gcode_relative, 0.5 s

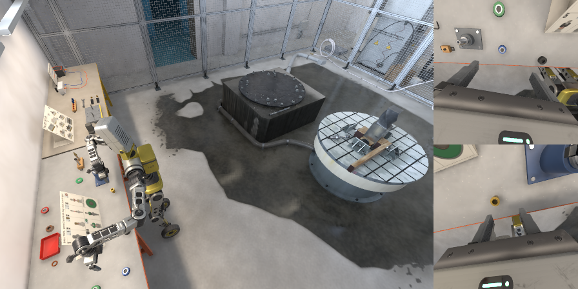R 291 -87 155, 0 0 -100, 0 -100 0, 56. L 337 593 343, 0 0 -100, -18 -98 0, 110. Base. Camera -85 1143 1570, -32 -61 -73, -89 45 1

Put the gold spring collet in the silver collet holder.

T1 G91 G1 X3.3 Y33.0 Z-74.4
